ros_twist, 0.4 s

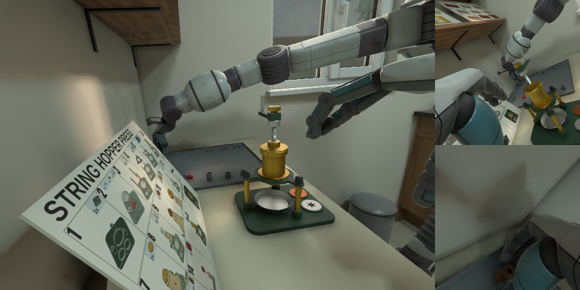R 997 -468 38, 0 0 -100, 58 -81 0, 34, tips 21 31 153, 34 85 155, 9 85 155. L 535 192 235, 26 -36 -90, -51 73 -45, 119, tips 21 14 152, 30 -130 154, 6 -130 154. Base. Camera 742 435 344, -1 -95 -30, -100 4 -7

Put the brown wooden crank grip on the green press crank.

right_twist: {linear: {x: 0.000, y: 0.000, z: 0.000}, angular: {x: 0.00, y: 0.00, z: 0.00}}
right_gripper: {position: 0.019}
right_thumb: {thumb_x: 0.000, thumb_y: 0.014, thumb_z: 0.000}
right_index: {index_x: 0.000, index_y: -0.020, index_z: 0.000}
right_middle: {middle_x: 0.000, middle_y: -0.017, middle_z: 0.000}
left_twist: {linear: {x: 0.000, y: 0.000, z: 0.000}, angular: {x: 0.00, y: 0.00, z: 0.00}}
left_gripper: {position: 0.119}
left_thumb: {thumb_x: 0.000, thumb_y: 0.000, thumb_z: 0.000}
left_index: {index_x: 0.000, index_y: 0.000, index_z: 0.000}
left_middle: {middle_x: 0.000, middle_y: 0.000, middle_z: 0.000}
cmd_vel: {linear: {x: 0.000, y: 0.000}, angular: {z: 0.000}}
